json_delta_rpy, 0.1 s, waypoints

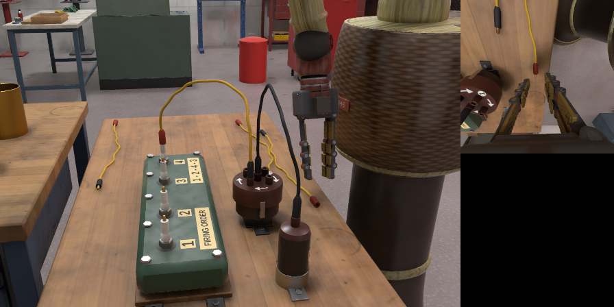R 321 110 88, 2 27 -96, -99 11 1, 34. Base. Camera 803 908 512, -30 -87 -39, -95 32 0

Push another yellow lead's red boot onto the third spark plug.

{"arm": {"position": {"x": 5.1, "y": 1.6, "z": -44.9}, "rotation": {"roll": 0.0, "pitch": -0.1, "yaw": 0.2}}, "base": {"forward": 0.6, "left": 0.2, "turn_left": 0.0}}
